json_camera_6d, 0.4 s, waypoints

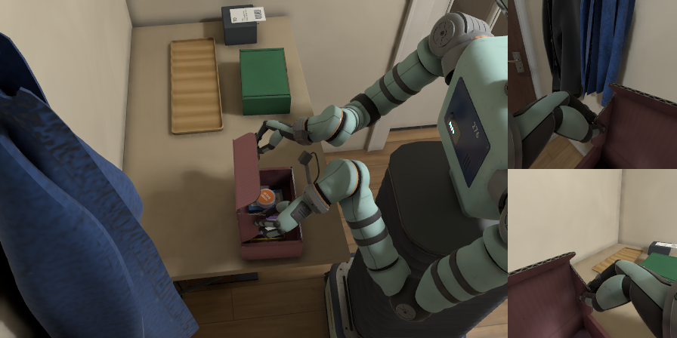R 3 -45 1102, -66 68 32, -50 -71 49, 1, tips 18 32 104, 17 47 107, 4 44 105. L 15 110 987, -70 17 69, 39 -71 58, 1, tips 17 -32 104, 17 -48 107, 2 -43 104. Base. Camera 1881, -1 -59 -80
{"right": {"position": [0.003, -0.045, 1.102], "rotation": [-0.560, -0.161, -0.813, -0.504, -0.712, 0.488], "gripper": 0.001, "thumb": [0.018, 0.032, 0.104], "index": [0.017, 0.047, 0.107], "middle": [0.004, 0.044, 0.105]}, "left": {"position": [0.015, 0.110, 0.987], "rotation": [-0.595, -0.679, -0.431, 0.394, -0.713, 0.579], "gripper": 0.001, "thumb": [0.017, -0.032, 0.104], "index": [0.017, -0.048, 0.107], "middle": [0.002, -0.043, 0.104]}, "base": [0.000, 0.000, 0.000]}

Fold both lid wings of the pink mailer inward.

{"right": {"position": [0.015, -0.076, 1.126], "rotation": [-0.446, -0.142, -0.884, -0.638, -0.643, 0.425], "gripper": 0.027, "thumb": [0.014, 0.017, 0.105], "index": [0.017, 0.064, 0.105], "middle": [0.003, 0.059, 0.105]}, "left": {"position": [0.032, 0.142, 0.966], "rotation": [-0.492, -0.756, -0.432, 0.533, -0.654, 0.537], "gripper": 0.026, "thumb": [0.014, -0.016, 0.105], "index": [0.018, -0.062, 0.104], "middle": [0.002, -0.059, 0.105]}, "base": [0.000, 0.001, 0.000]}
